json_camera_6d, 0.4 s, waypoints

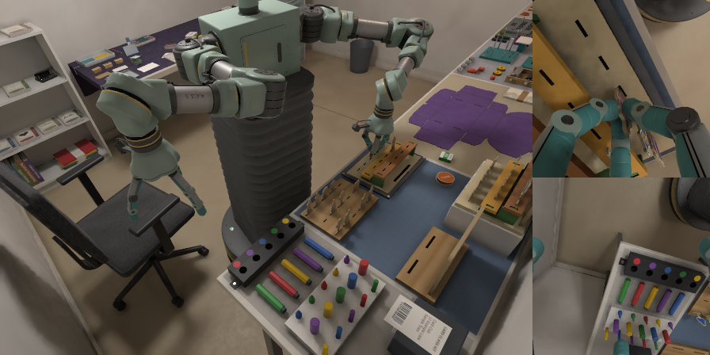R -207 45 670, 8 72 69, 84 -42 34, 142, tips 0 -82 147, 71 41 147, -71 41 147. L 388 -103 1115, 5 70 71, -71 -48 52, 0, tips 0 9 146, 6 -4 146, -6 -4 146. Base. Camera 781, -9 -72 -68
{"right": {"position": [-0.207, 0.045, 0.670], "rotation": [-0.529, -0.550, 0.646, 0.844, -0.418, 0.336], "gripper": 0.142, "thumb": [0.000, -0.082, 0.147], "index": [0.071, 0.041, 0.147], "middle": [-0.071, 0.041, 0.147]}, "left": {"position": [0.388, -0.103, 1.115], "rotation": [-0.705, 0.528, -0.474, -0.708, -0.480, 0.518], "gripper": 0.000, "thumb": [0.000, 0.009, 0.146], "index": [0.006, -0.004, 0.146], "middle": [-0.006, -0.004, 0.146]}, "base": [0.000, 0.000, 0.000]}

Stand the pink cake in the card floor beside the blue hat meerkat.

{"right": {"position": [-0.208, 0.045, 0.670], "rotation": [-0.529, -0.549, 0.647, 0.844, -0.418, 0.335], "gripper": 0.142, "thumb": [0.000, -0.082, 0.147], "index": [0.071, 0.041, 0.147], "middle": [-0.071, 0.041, 0.147]}, "left": {"position": [0.387, -0.100, 1.118], "rotation": [-0.704, 0.532, -0.470, -0.708, -0.479, 0.518], "gripper": 0.006, "thumb": [0.000, -0.005, 0.138], "index": [-0.012, 0.007, 0.133], "middle": [0.010, 0.006, 0.134]}, "base": [0.000, -0.001, 0.000]}
